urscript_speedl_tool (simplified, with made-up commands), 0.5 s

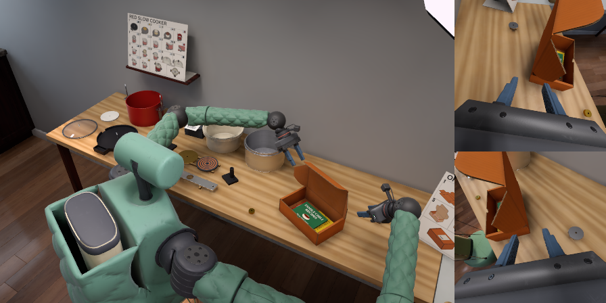R 519 1113 1027, -36 69 63, 86 -1 51, 49. L 298 1113 1348, 46 70 -55, -78 1 -63, 50. Base. Camera 1289, -1 62 79, 100 2 0

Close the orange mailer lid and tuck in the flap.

right: speedl(in_tool([0.037, -0.052, 0.077, 0.01, 0.00, -0.12]), a=5)
right: rq_move(129)
left: speedl(in_tool([0.028, 0.035, 0.069, -0.07, 0.01, 0.20]), a=5)
left: rq_move(130)
set_base([0.000, 0.000, 0.000])
